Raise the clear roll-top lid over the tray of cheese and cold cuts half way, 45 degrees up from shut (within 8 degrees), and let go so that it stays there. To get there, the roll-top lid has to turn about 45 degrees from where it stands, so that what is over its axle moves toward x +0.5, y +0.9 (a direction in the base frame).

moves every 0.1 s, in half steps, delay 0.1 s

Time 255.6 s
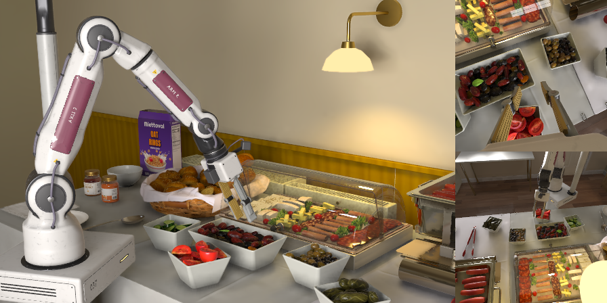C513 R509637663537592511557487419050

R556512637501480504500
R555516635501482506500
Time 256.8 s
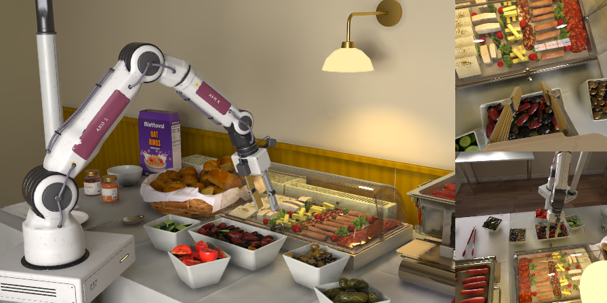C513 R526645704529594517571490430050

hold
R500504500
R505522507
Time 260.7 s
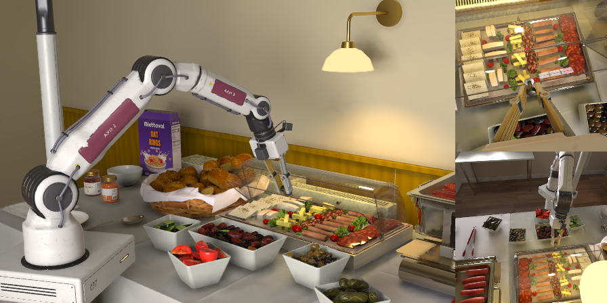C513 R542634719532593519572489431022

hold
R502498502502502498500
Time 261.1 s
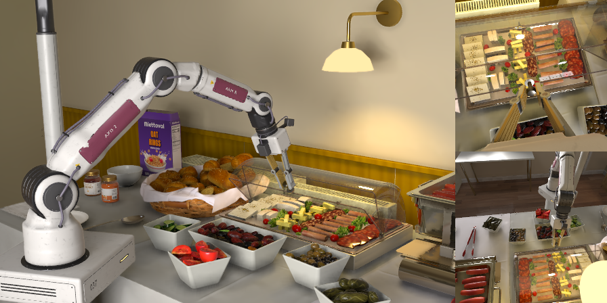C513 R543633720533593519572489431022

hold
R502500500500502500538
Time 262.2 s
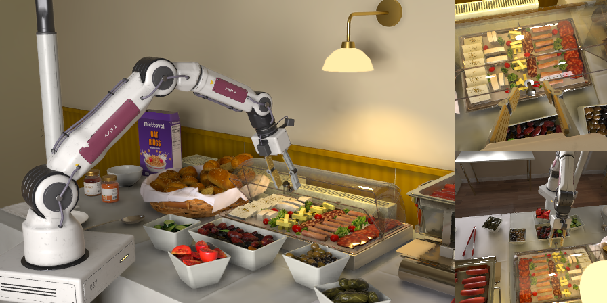C513 R543633720533592519571489430061

R475448484
R457428470
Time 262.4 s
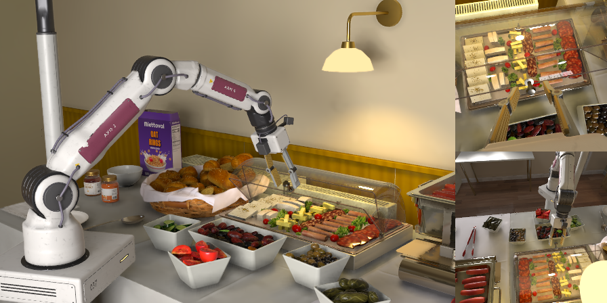C513 R542631720533592519571489430061

R443420456498500502500
R435424447
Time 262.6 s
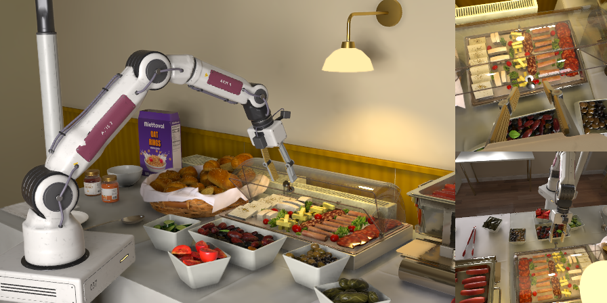C513 R539625717534592519571489430061

R441440448497500505500
R453458459
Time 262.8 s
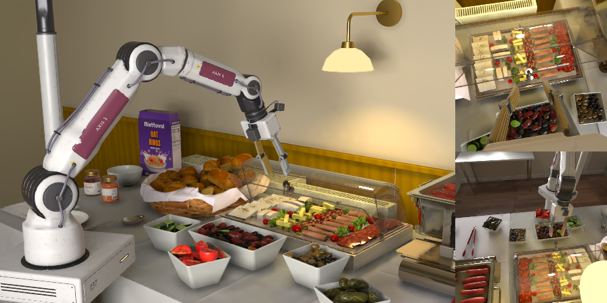C513 R534619713533592519571489430060

R467476473
R481488485
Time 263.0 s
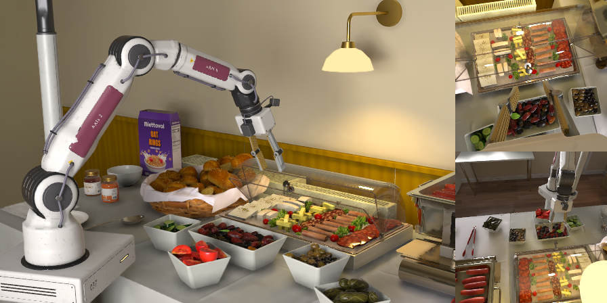C513 R529615709532593518571489430060

hold
hold
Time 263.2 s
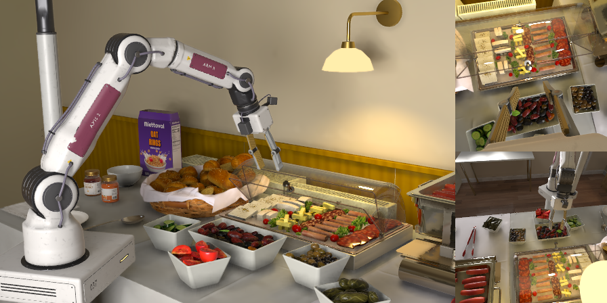C513 R529614709532593518571489430060

hold
hold
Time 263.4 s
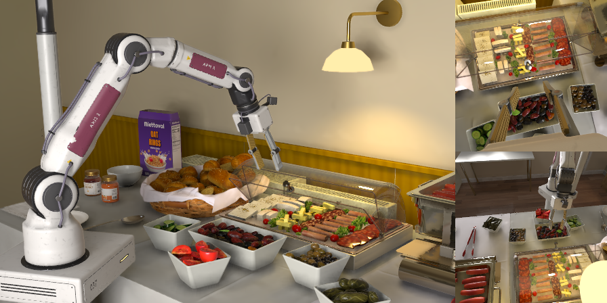C513 R528614708532593518571489430060

hold
hold
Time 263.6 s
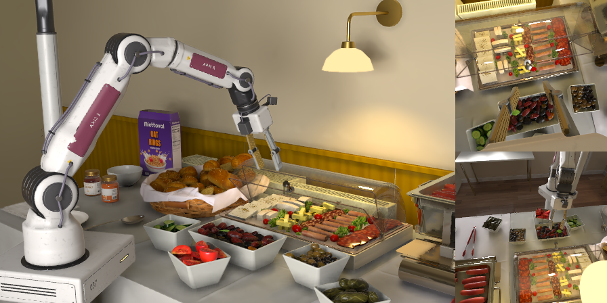C513 R528614708532593518571489430060

hold
hold
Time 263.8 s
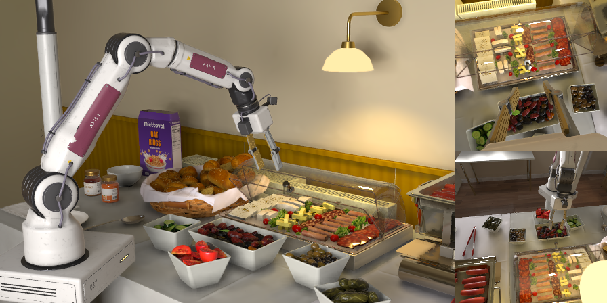C513 R528614708532593518571489430060

hold
hold
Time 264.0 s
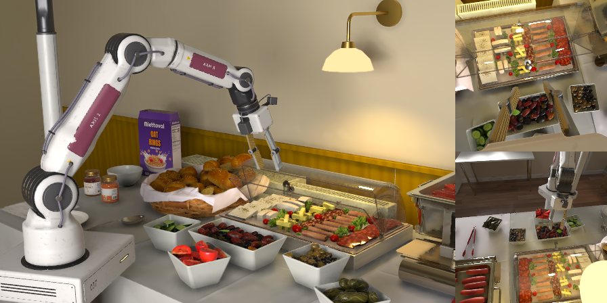C513 R528614708532593518571489430060

done
